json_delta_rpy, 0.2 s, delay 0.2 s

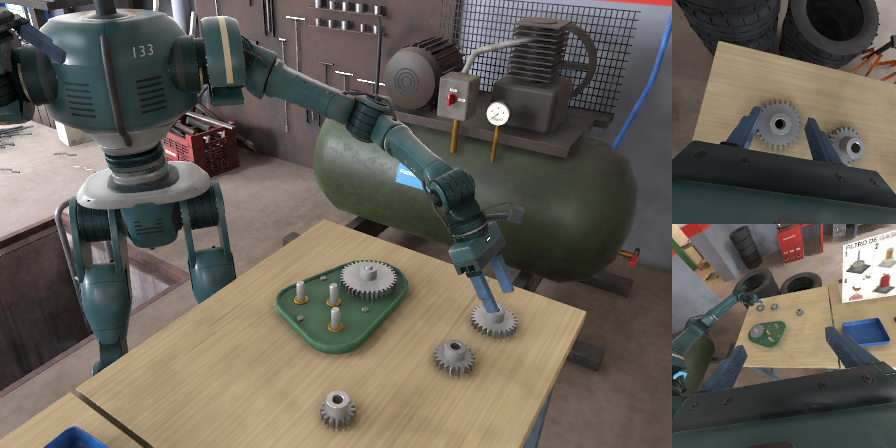R 357 -84 469, 47 72 -50, 79 -60 -11, 110. L 547 622 66, 43 32 -85, 62 -78 1, 62. Base. Camera 1238 142 671, -84 22 -50, 25 97 0

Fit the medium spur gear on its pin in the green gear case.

{"left": {"position": {"x": -1.1, "y": -0.5, "z": -14.7}, "grip": 0.43}}
